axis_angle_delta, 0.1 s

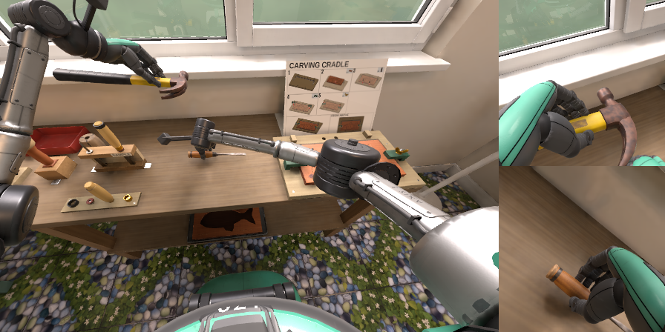R 590 116 19, 3 9 -99, 99 11 4, 22, tips 15 28 124, 21 65 125, 4 64 126, -13 61 122, -27 61 109. L 671 202 262, 5 -49 -87, -100 1 -6, 21, tips 15 -30 124, 21 -66 126, 4 -66 126, -13 -65 122, -28 -65 109. Base. Head -6 44. Camera 146 -8 499, 60 -8 -79, -10 -99 2

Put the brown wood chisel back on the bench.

right position: 0.0 -0.1 -1.3; rotation: 0.12 -0.45 0.89 0.1; gripper: 0.7; thumb: 0.2 2.5 -0.9; index: 0.0 -1.5 -0.5; middle: 0.1 -0.9 -0.4; ring: 0.0 -0.2 -0.1; little: 0.0 0.0 0.0
left position: -0.1 0.0 0.3; rotation: -0.24 -0.97 -0.04 0.1; gripper: 0.6; thumb: 0.0 -2.4 -1.0; index: -0.1 1.5 -0.4; middle: 0.0 0.6 -0.2; ring: 0.1 0.3 -0.1; little: 0.0 0.2 -0.1
base: 0.0 0.0 0.0
